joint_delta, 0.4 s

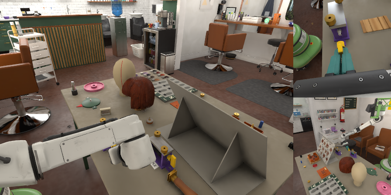R joints 28 53 -88 79 104 -85 88, 735 215 58, -58 50 -64, 65 76 0, 8. Torso joints 525. Base. Camera 975 -206 550, -24 84 -49, 96 28 1

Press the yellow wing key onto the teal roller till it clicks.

R504487490525485515518492 B500500500
